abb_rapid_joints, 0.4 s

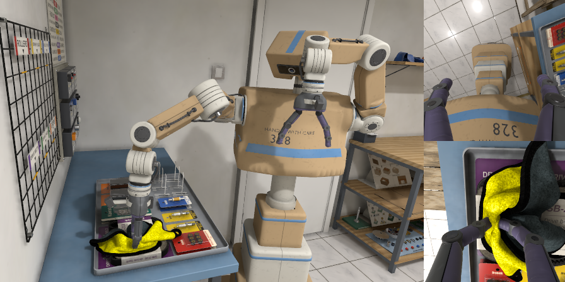R joints 109 6 125 84 51 16 -23, 413 -522 52, 8 -6 -99, -94 -33 -5, 4, tips 0 -10 145, 0 11 146. L joints 154 -18 -107 75 -63 67 -79, 281 -42 339, 0 0 -100, 0 -100 0, 126, tips 0 75 146, 0 -74 147. Torso joints 485. Base. Camera 1119 -346 566, -96 3 -28, 1 100 7
T_ROB_R: MoveAbsJ [109.3,6.5,125.1,84.5,50.7,16.1,-22.7], vmax, fine, tool0;
T_ROB_R: g_MoveTo 4.1;
T_ROB_R: Set_thumb [0.0,-9.9,145.0];
T_ROB_R: Set_index [0.0,10.8,145.7];
T_ROB_L: MoveAbsJ [154.1,-18.3,-107.4,75.3,-63.5,66.6,-79.2], vmax, fine, tool0;
T_ROB_L: g_MoveTo 126.1;
T_ROB_L: Set_thumb [0.0,74.6,146.0];
T_ROB_L: Set_index [0.0,-74.1,146.5];
Set_torso [485.3];
Set_base [0.0,0.0,0.0];

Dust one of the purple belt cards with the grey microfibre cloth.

T_ROB_R: MoveAbsJ [106.6,16.5,127.1,66.9,51.6,24.1,-18.8], vmax, fine, tool0;
T_ROB_R: g_MoveTo 0.0;
T_ROB_R: Set_thumb [0.0,15.0,130.7];
T_ROB_R: Set_index [0.0,-24.7,123.1];
Set_base [0.0,-0.1,0.0];
